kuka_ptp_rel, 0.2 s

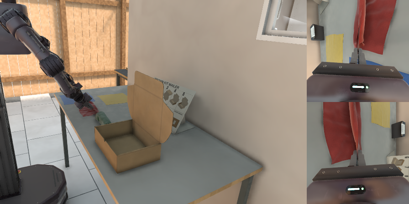R joints 38 42 -99 90 13 -27 -3, 464 -89 856, 61 35 -71, 76 0 65, 3. L joints 40 47 -103 91 13 -25 -1, 464 126 857, 61 -34 -71, -76 1 -65, 2. Torso joints 920. Base. Camera 137 -1573 1461, 46 82 -34, 88 -47 6

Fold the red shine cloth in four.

R: PTP_REL {A1 -1.89, A2 -0.91, A3 -1.40, A4 -1.12, A5 5.62, A6 0.20, A7 -2.81}
R: GRIP(5.0)
L: PTP_REL {A1 -2.23, A2 -0.92, A3 -1.31, A4 -1.18, A5 6.17, A6 0.33, A7 -2.99}
L: GRIP(0.0)
